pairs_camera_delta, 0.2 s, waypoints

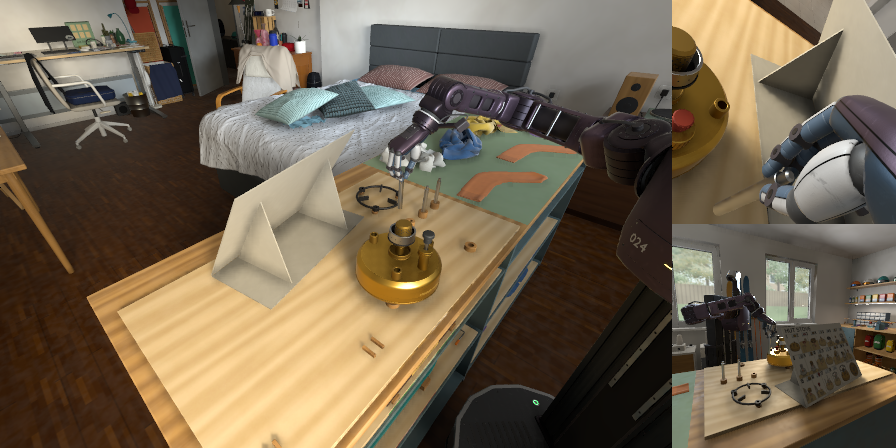R 160 -116 789, 1 82 57, -92 22 -31, 3, tips 13 31 104, 20 47 105, 5 48 105, -8 35 48, -18 35 43. Base. Camera 573, -1 -82 -58

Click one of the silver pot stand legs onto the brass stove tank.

position x=-37 y=+16 z=-50 rotation rx=-0.1 ry=-3.3 rz=-2.3 grip=-3 thumb thumb_x=+2 thumb_y=+16 thumb_z=-6 index index_x=-2 index_y=-9 index_z=-3 middle middle_x=-1 middle_y=-8 middle_z=-4 ring ring_x=-1 ring_y=+1 ring_z=-1 little little_x=+0 little_y=-1 little_z=+1 | base forward=+0 left=+0 turn_left=+0.0
